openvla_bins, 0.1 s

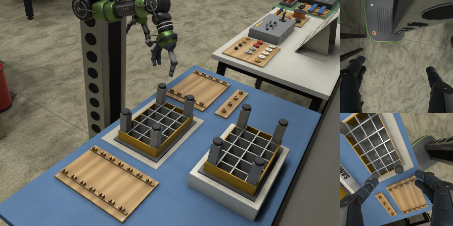R -23 -180 1239, -9 80 60, -58 -53 62, 79, tips 0 -48 146, 12 47 147, -12 48 147. L -186 -439 1805, -19 76 62, -88 -41 24, 126, tips 0 75 145, 12 -74 147, -12 -74 147. Base. Camera 822, 9 -80 -60

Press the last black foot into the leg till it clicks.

128 128 124 128 138 136 160 128 128 128 128 128 128 128 128 128 128 128 128 128 128 128 255 128 128 128 128 128 128 128 128 128 128 128 128
